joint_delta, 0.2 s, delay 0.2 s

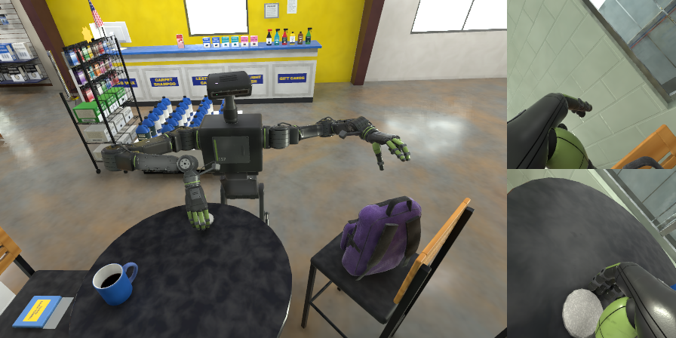R joints 102 45 -94 132 -116 74 -107, 404 -85 14, 1 0 -100, 94 35 1, 70, tips 15 2 125, 21 86 125, 4 89 125, -12 87 122, -27 83 109. L joints 107 129 -78 119 70 -32 20, 323 611 209, 71 28 -64, -60 -24 -77, 96, tips 15 12 123, 24 -106 124, 6 -106 125, -10 -40 66, -21 -39 60. Torso joints 461. Camera 1097 154 744, -81 -4 -58, -3 100 -4

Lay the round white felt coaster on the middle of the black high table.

R500500500500501501500480t501508500i500494500m500498500r500493500l500500500 Lt500500500i500500500m500500500r500500500l501500500
